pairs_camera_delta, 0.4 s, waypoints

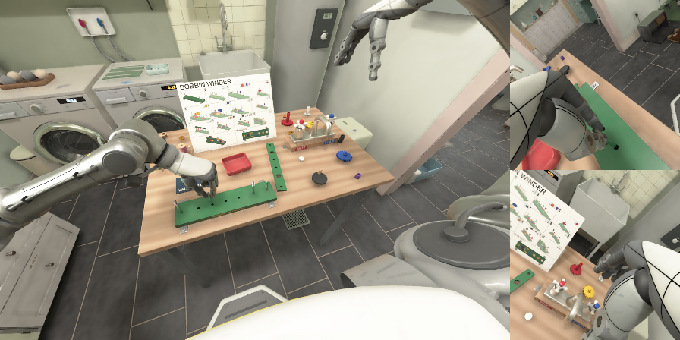R 260 -269 445, 0 67 74, -30 -71 64, 104, tips 9 -10 133, 25 112 135, 7 113 135, -11 113 131. L -140 72 514, 8 68 73, -100 10 2, 0, tips 17 -40 134, 18 -59 136, 7 -49 68, -11 -47 61. Base. Head -18 48. Camera 512, 0 -67 -74

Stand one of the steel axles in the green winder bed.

R: position x=+0 y=+0 z=+0 rotation rx=-0.1 ry=+0.0 rz=+0.0 | L: position x=-1 y=+3 z=+5 thumb thumb_x=+0 thumb_y=-9 thumb_z=-3 index index_x=+2 index_y=+9 index_z=-4 middle middle_x=+0 middle_y=+1 middle_z=+0 ring ring_x=+0 ring_y=+1 ring_z=+0 | base forward=+0 left=+0 turn_left=+0.0
